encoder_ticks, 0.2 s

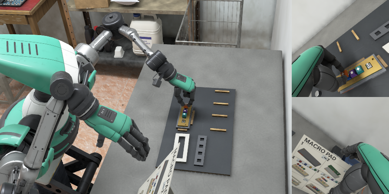R joints 138 54 -62 91 -92 114 -145, 468 -279 387, 0 0 -100, 100 0 0, 96, tips 15 -12 123, 21 106 124, 4 106 125, -13 107 122, -28 104 102. L joints 141 72 -119 124 71 -67 59, 528 248 66, 2 0 -100, -100 -4 -2, 2, tips 15 -34 124, 16 -58 125, 7 -45 63, -10 -42 56, -22 -42 51. Torso joints 146. Base. Camera 744 -859 1077, -25 72 -65, 97 24 -10
3616,2666,1340,3080,999,3350,404,96,15,-12,123,21,106,124,4,106,125,-13,107,122,-28,104,102,3657,2862,693,3461,2851,1289,2722,2,15,-34,124,16,-58,125,7,-45,63,-10,-42,56,-22,-42,51,146,0,0,2048

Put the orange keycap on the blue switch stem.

3616,2666,1340,3081,999,3350,404,96,15,-12,123,21,106,124,4,106,125,-13,107,122,-28,104,102,3654,2861,691,3464,2846,1283,2728,0,16,-47,120,18,-46,121,6,-45,63,-10,-42,56,-21,-42,51,146,0,0,2048
